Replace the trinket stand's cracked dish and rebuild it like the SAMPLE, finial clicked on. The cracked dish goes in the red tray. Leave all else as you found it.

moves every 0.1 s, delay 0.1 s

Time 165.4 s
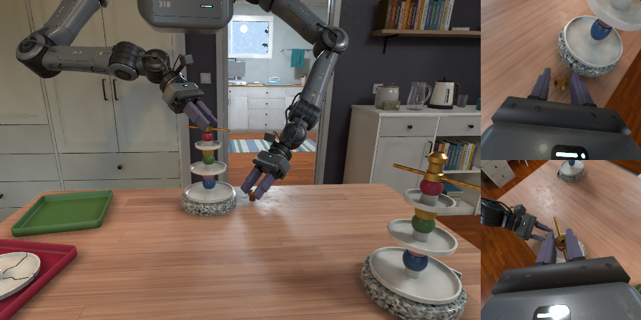C518 R482537431566564462450500413023e358495472 L507586435441564451436500577040e575484512

R500500500 L500501499
hold
hold
hold
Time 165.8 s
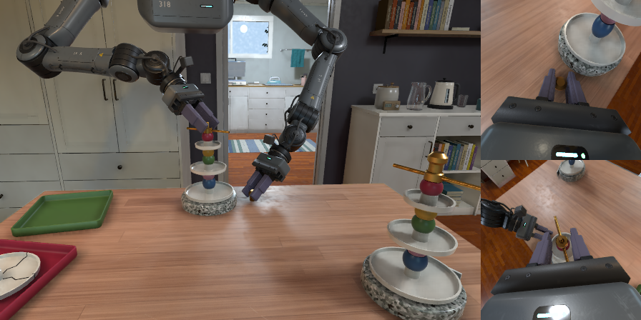C518 R482538431566564462450500413038e358495472 L507587435441564451436500577024e574484512

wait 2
R496493502 L500493500
R492485505 L499484500
R487482508 L496472499
R483484510 L492461500e516479501
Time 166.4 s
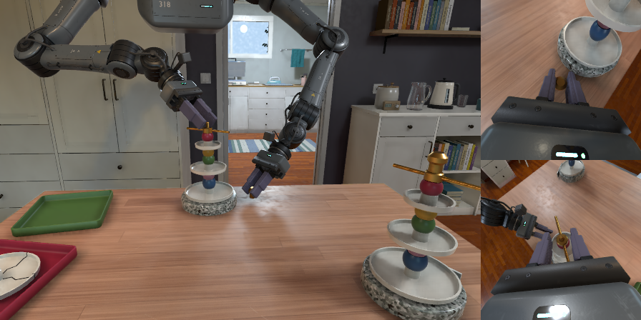C518 R479533432566564461450500414038e354493472 L506582435441564451436500577024e578481513

R475488515 L487454500
R467492519 L484452499
R461494523 L482453500
R461494524 L483452500
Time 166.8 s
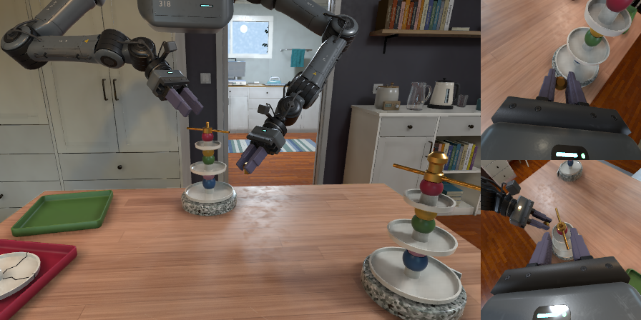C518 R467528440566564462450500414038e340485478 L500561435441564451436500577024e585471514

R470495519 L483451499
R482497511 L482453499
R492499504 L478455496
R498500501 L473459494
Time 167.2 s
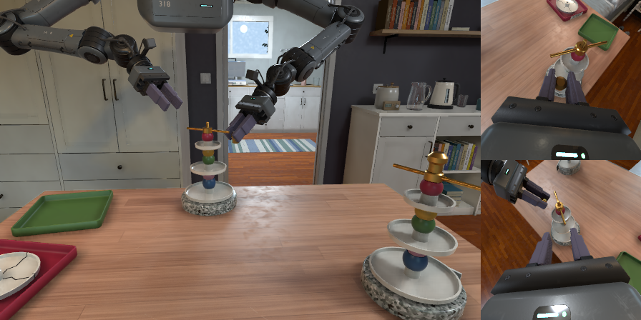C518 R455526447566564462450500413038e330478483 L493540435441564451436500577024e587465513

R500500500 L470466491
L471474490
L477486491
L484496494
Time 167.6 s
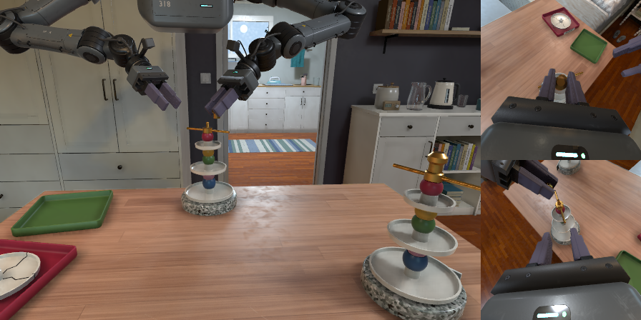C518 R455526447566564462450500413038e331478483 L480526431441564451436500577024e583465504

L492504497
L498509499e497501496
L500507500e499500498
hold
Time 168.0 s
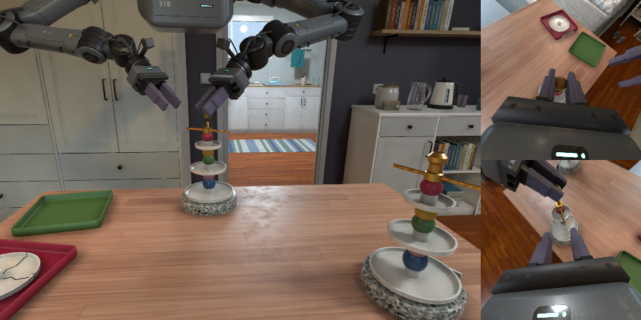C518 R455526447566564462450500414038e331478483 L477528430441564451436500577024e582466502

hold
hold
L500502500501500500500
L500505500
L500507500
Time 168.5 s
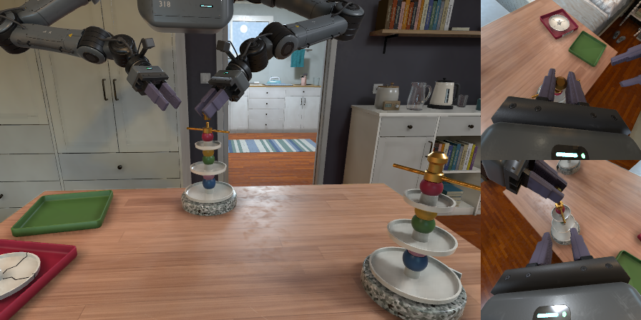C518 R455526447566564462450500414038e331478483 L477529429441564451436500577024e581466501

L500507501
L500504500
L500502501
hold
